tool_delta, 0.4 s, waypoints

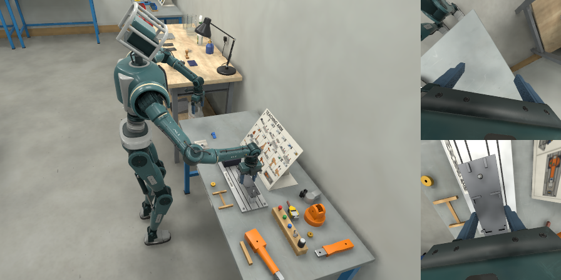R 250 1097 1052, 0 100 -1, 95 0 30, 58. L -37 1092 1734, 1 100 0, 49 0 87, 110. Base. Camera 1956, 3 62 78, 100 -5 0

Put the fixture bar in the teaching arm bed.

R500500521500500500490 L500500500 B500500500
